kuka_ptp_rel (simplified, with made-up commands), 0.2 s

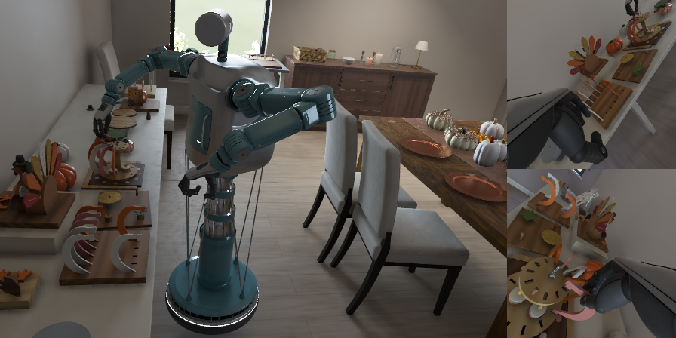R joints 78 82 -98 110 89 -30 -15, 430 -351 185, 3 2 -100, 79 61 4, 1, tips 16 38 125, 25 53 126, 7 54 126. L joints 53 114 -68 118 124 -38 -46, 318 453 282, 0 0 -100, -82 57 0, 20, tips 17 -22 106, 17 -71 108, 6 -44 74. Torso joints 385. Base. Camera 755 1417 907, -49 -76 -43, -86 49 11

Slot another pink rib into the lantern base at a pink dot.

R: PTP_REL {A1 -0.38, A2 -0.21, A3 -0.07, A4 -0.50, A5 1.09, A6 0.60, A7 -0.91}
R: GRIP(0.0)
L: PTP_REL {A1 -0.07, A2 -0.10, A3 0.10, A4 -0.06, A5 -0.09, A6 -0.03, A7 0.12}
L: GRIP(19.8)
